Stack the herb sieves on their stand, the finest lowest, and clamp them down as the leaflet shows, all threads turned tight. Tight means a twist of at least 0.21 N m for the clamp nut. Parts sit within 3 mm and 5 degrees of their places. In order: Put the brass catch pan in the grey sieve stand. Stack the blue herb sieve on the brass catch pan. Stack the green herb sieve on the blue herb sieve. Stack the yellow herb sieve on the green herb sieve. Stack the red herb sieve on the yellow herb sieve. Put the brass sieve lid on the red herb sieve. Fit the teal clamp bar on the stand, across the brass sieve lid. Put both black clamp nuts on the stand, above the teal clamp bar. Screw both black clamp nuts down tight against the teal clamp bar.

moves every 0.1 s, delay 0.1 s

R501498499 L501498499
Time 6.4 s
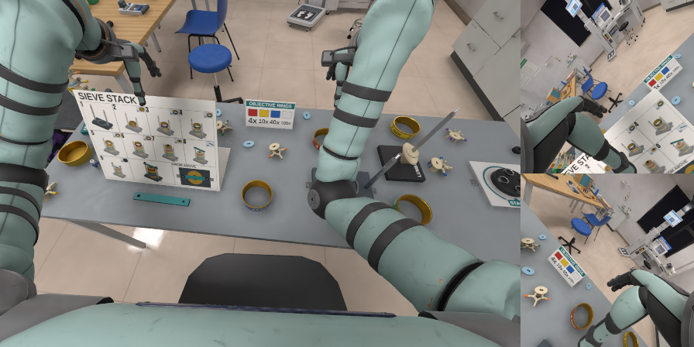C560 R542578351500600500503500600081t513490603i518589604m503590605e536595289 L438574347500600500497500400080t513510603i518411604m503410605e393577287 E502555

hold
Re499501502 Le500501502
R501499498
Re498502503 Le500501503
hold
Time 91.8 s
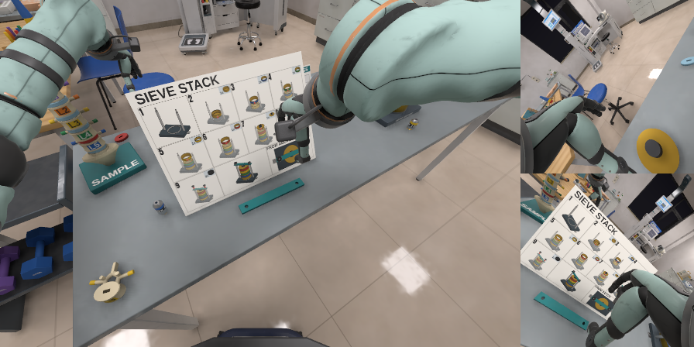C552 R513570314500600500466500594032t513508593i513569593m505536562e595521284 L413579382500600500528500404080t513516600i517411604m503412605e408554288 E500536

R494548509501495500500t500499499i500501499 L500544498t500494503i500509500m500512500
R494548509501494500500t500502499i500499499 L502542496501501500500t500493503i500510500m500513500
R495549509500494500500t500507498i500494498m500500499 L503537496t500490502i500506500m500505500
R495546508500495501500t500500499i500498500m501500500 L502529497t500490501i500506500m500505500
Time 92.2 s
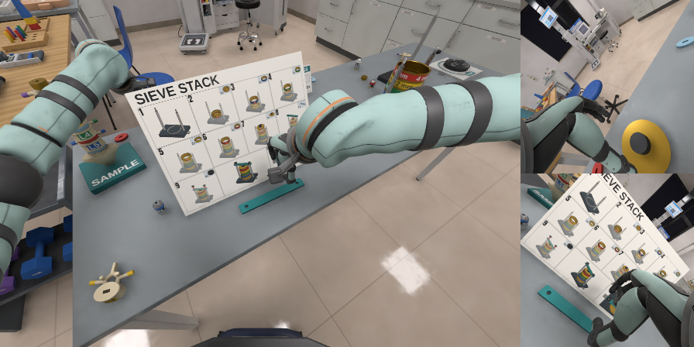C552 R510590318500600500459500591030t513510592i513568592m505536562e593532289 L413597382500600500527500404073t513510603i517423605m503425605e407562286 E500536

R496540507501496501500t500500499 L501519498t500491500
R498532505501497500500i500501500 L501510498t500489500
R499522501501497500500 L501503497t500496500i500503500
R500512499 Lt500498500i500501500
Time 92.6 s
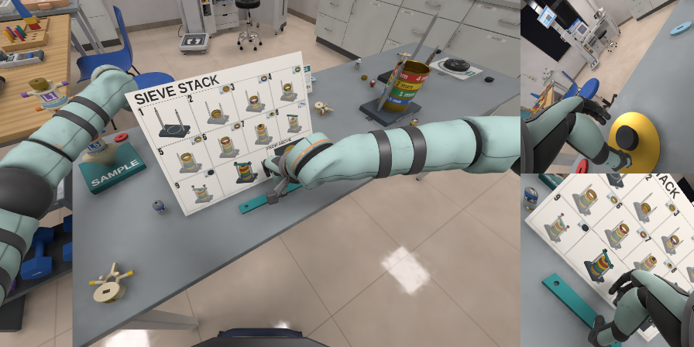C552 R508608322500600500454500589026t513513590i513565592m506536562e591546291 L414607382500600500527500404056t513498604i517429605m504429605e407567285 E500536

Rm499500500 Lt500499500
Lt500492500i500504500m500502500
Lt500498500i500499500m500500501
Lt500498500m500499500
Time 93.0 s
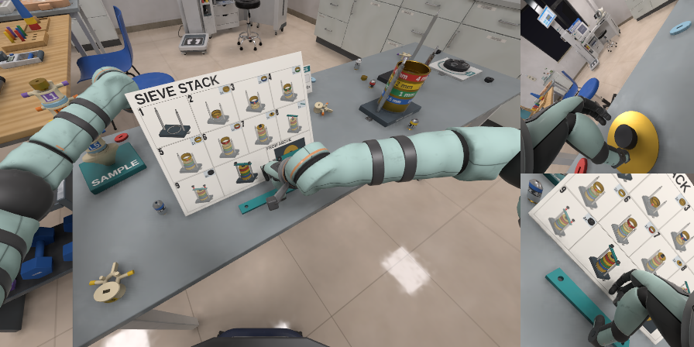C552 R508612322500600500452500588026t513513590i513565591m505536562e591549292 L414607382500600500527500404048t513492604i517432605m504431605e407567285 E500536

Lm500499500
R500499499
hold
hold
hold
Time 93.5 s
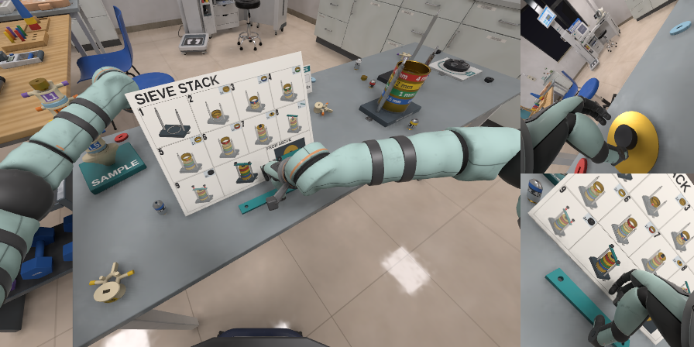C552 R508612322500600500452500588026t513513590i513565591m505536562e591549292 L414607382500600500527500404049t513492604i517430605m504430605e407567285 E500536

hold
L500498498
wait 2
R501503499 L501503499
R502508499 L502509499
R502514499499500500500 L502514498499500500500
R502518499 L502515498
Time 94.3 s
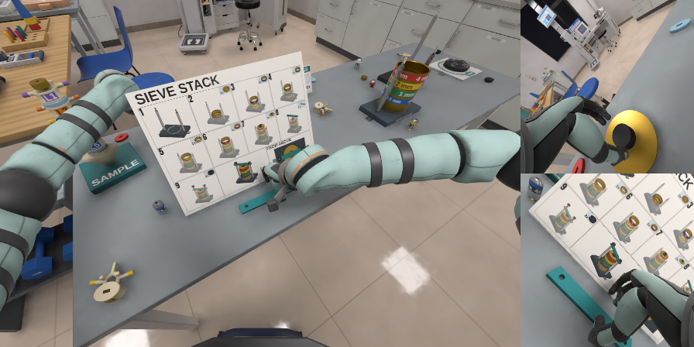C552 R508615322500600500452500588026t513513590i513565591m505536562e591552292 L414611382500600500527500404049t513492604i517430605m504430605e408569286 E500536

R501517499 L501511498
R500513499e498509500 L500506498
R500508499e498505501 L501502498
R501504499e499503500
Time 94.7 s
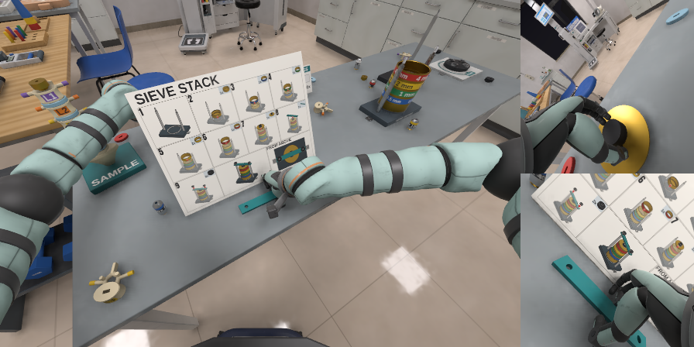C552 R508622322500600499452501588026t513513590i513565591m505536562e591555291 L414616382500600499527499404049t513492604i517430605m504430605e409571285 E500536

R501501499
hold
Rt501500500
Ri500500501
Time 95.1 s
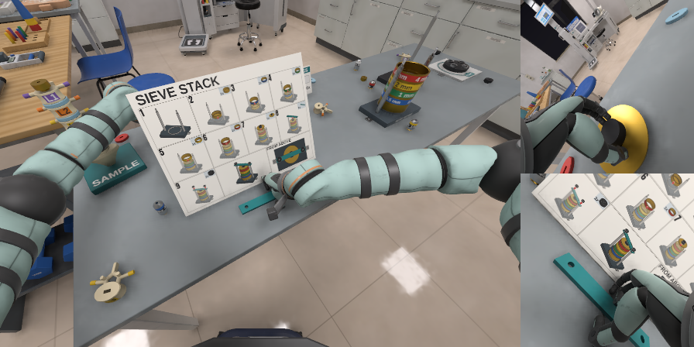C552 R508623322500600500452500588026t514513590i513565591m505536562e591556292 L414616382500600499527499404049t513492604i517430605m504430605e409571286 E500536

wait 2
Rt500504500i500496501 Lt500495500i500506500m500505500
hold
Ri501495500 Lt500495500m500505500
Rt500502500i501495500 Lt500496500i500505500m500505500
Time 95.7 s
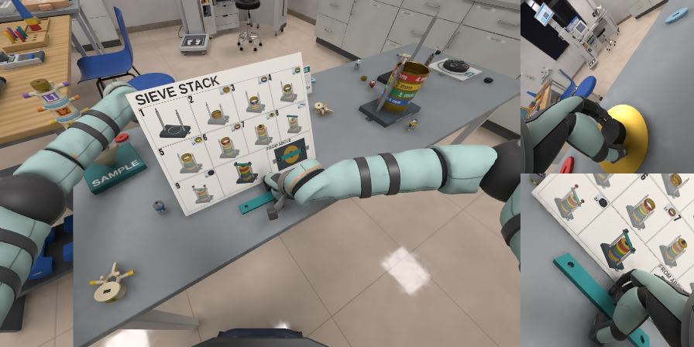C552 R508623322500600500452500588021t514516590i514562591m505536562e591556292 L414616382500600499527499404040t513487604i517435605m504434605e409571286 E500536

Ri500496501 Lt499496500m500505500
Rt500502500i500496501 Lt499496500i500504500m500505500
Rt500503500i500496501 Lt500499500i500498500m500505500
Rt500504500i500496500 Li501500500m500501500
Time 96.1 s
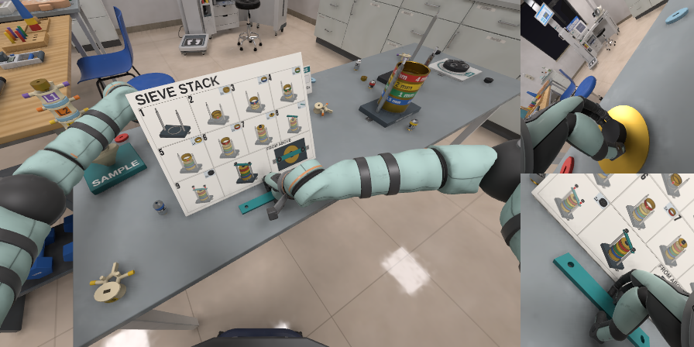C552 R508623322500600500452500588017t514518590i514558591m505536562e591556292 L414616382500600499527499404034t513485605i517438605m504439606e409571286 E500536

Rt501504500i501496500 Lt501493499i500504500m500502499
Rt500501500i500499500 Lt501486498i500509499m500503499
Rt500503499i500496499m500500498 Lt500490498i500505499m500503499
Rt500507497i501493497m501500497 Lt500490498i500506499
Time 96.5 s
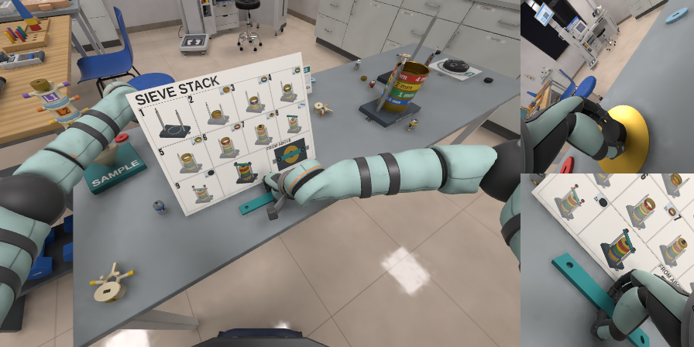C552 R508623322500600500452500588014t514520590i515556591m505536562e591556292 L414616382500600499527499404032t513483605i518439605m503439605e409571286 E500536

Rt501508497i502492497 Lt500489498m500504499
Rt501509497i502490497m500500497 Lt500488498i499508499m500506499
Li499509498
Rm500500497 Lt501487497m500506498
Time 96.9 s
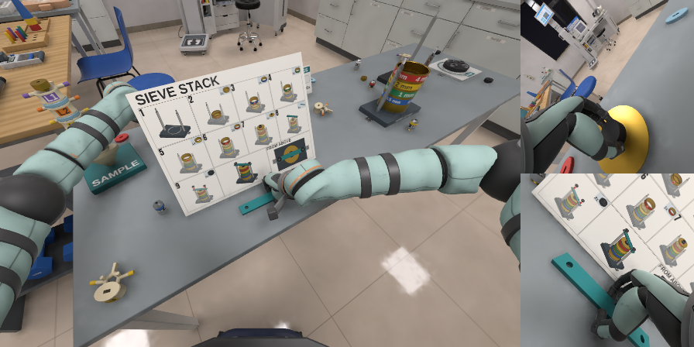C552 R508623322500600500452500588013t514521590i515556591m505536558e591556292 L414616382500600500527499404031t513484604i518439605m503440606e409571286 E500536

Lt501486497
hold
Rm500500498 Lt501485497
R500498499
R500493499 Li500509498
R501484499m500501498 L500496498t501484496
